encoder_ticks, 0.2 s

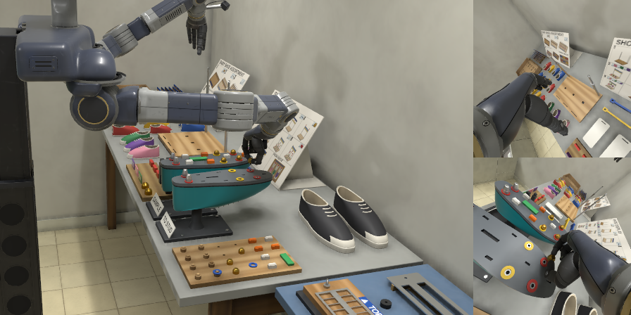R joints 15 89 -102 54 135 -62 -71, 554 19 178, -1 5 -100, -12 99 5, 5, tips 18 32 106, 19 60 108, 6 46 62, -10 42 56, -22 41 51. L joints 56 100 -57 54 44 -104 53, 540 559 428, -1 0 -100, -34 -94 1, 96, tips 15 12 123, 21 -106 124, 4 -106 125, -13 -107 122, -28 -104 102. Torso joints 644. Base. Camera -43 -1451 753, 33 88 -33, 94 -33 6
2215,3065,891,2666,3578,1338,1243,5,18,32,106,19,60,108,6,46,62,-10,42,56,-22,41,51,2688,3186,1398,2668,2544,868,2656,96,15,12,123,21,-106,124,4,-106,125,-13,-107,122,-28,-104,102,644,0,0,2048

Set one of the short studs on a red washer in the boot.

2215,3065,891,2666,3578,1338,1243,0,20,40,101,20,51,103,6,46,62,-10,42,56,-21,41,51,2688,3186,1398,2668,2544,868,2656,96,15,12,123,21,-106,124,4,-106,125,-13,-107,122,-28,-104,102,644,0,0,2048
